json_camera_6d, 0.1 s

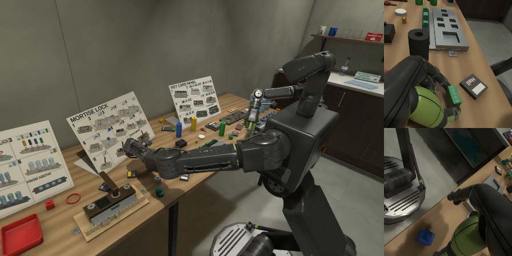R 363 19 1264, -7 87 49, -38 44 -81, 96, tips 15 -12 123, 24 106 124, 7 107 125, -10 40 66, -21 39 60. L -99 204 994, 53 85 1, -58 37 -73, 15, tips 16 -26 124, 16 -67 125, 7 -45 62, -10 -43 56, -22 -42 51. Base. Camera 703, 7 -86 -50
{"right": {"position": [0.363, 0.019, 1.264], "rotation": [0.922, 0.243, -0.302, -0.382, 0.436, -0.815], "gripper": 0.096, "thumb": [0.015, -0.012, 0.123], "index": [0.024, 0.106, 0.124], "middle": [0.007, 0.107, 0.125], "ring": [-0.010, 0.040, 0.066], "little": [-0.021, 0.039, 0.060]}, "left": {"position": [-0.099, 0.204, 0.994], "rotation": [0.624, -0.375, -0.685, -0.578, 0.369, -0.728], "gripper": 0.015, "thumb": [0.016, -0.026, 0.124], "index": [0.016, -0.067, 0.125], "middle": [0.007, -0.045, 0.062], "ring": [-0.010, -0.043, 0.056], "little": [-0.022, -0.042, 0.051]}, "base": [0.000, 0.000, 0.000]}

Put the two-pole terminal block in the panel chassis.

{"right": {"position": [0.363, 0.020, 1.264], "rotation": [0.922, 0.243, -0.302, -0.382, 0.436, -0.815], "gripper": 0.096, "thumb": [0.015, -0.012, 0.123], "index": [0.024, 0.106, 0.124], "middle": [0.007, 0.106, 0.125], "ring": [-0.010, 0.040, 0.065], "little": [-0.021, 0.039, 0.060]}, "left": {"position": [-0.099, 0.207, 0.995], "rotation": [0.625, -0.374, -0.685, -0.577, 0.370, -0.728], "gripper": 0.000, "thumb": [0.018, -0.045, 0.119], "index": [0.018, -0.049, 0.119], "middle": [0.007, -0.045, 0.062], "ring": [-0.010, -0.044, 0.055], "little": [-0.021, -0.041, 0.051]}, "base": [0.000, 0.000, 0.000]}
